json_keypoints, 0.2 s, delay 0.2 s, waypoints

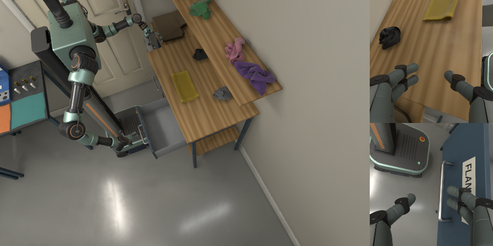R 103 -392 739, 28 46 -84, 91 15 39, 54, tips 0 -36 145, 12 35 147, -12 35 146. L 522 222 922, 38 -55 -74, -92 -19 -33, 44, tips 0 31 145, 12 -30 147, -12 -30 146. Base. Camera 321 -1107 2148, 11 43 -90, 93 -36 -6
{"right": {"points": [68.9, -447.8, 839.9, 69.0, -398.0, 724.7, 136.1, -386.9, 753.2], "thumb": [0.0, -36.1, 145.2], "index": [11.5, 35.0, 146.8], "middle": [-11.5, 34.5, 146.4]}, "left": {"points": [475.7, 287.5, 1011.0, 492.0, 215.4, 911.1, 551.4, 227.8, 932.7], "thumb": [0.0, 31.2, 145.3], "index": [11.5, -30.2, 146.6], "middle": [-11.5, -30.2, 146.3]}, "base": [0.0, 0.0, 0.000]}

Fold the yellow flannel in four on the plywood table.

{"right": {"points": [107.9, -445.1, 870.1, 81.4, -406.6, 753.5, 151.3, -387.3, 767.4], "index": [11.5, 34.8, 146.8], "middle": [-11.5, 34.7, 146.3]}, "left": {"points": [475.1, 286.9, 1010.2, 491.2, 215.0, 910.0, 551.2, 227.4, 931.9], "thumb": [0.0, 31.3, 145.3], "index": [11.5, -30.3, 146.5], "middle": [-11.5, -30.7, 146.3]}, "base": [-0.1, 0.0, 0.000]}
